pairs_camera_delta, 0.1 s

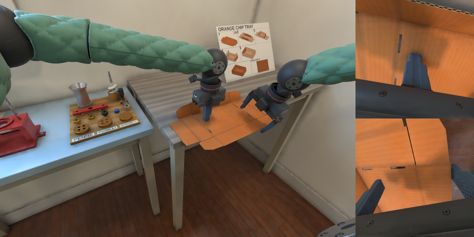R 293 -4 622, -18 55 81, 45 78 -43, 110. L 111 -4 625, 0 81 59, 90 -27 35, 0. Base. Camera 384, 0 -80 -60

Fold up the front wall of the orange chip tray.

R: position x=-1 y=-13 z=-8 rotation rx=+0.2 ry=+0.2 rz=+0.0 | L: position x=+1 y=+5 z=+6 rotation rx=+0.1 ry=+0.1 rz=-0.1 | base forward=+0 left=+0 turn_left=+0.0
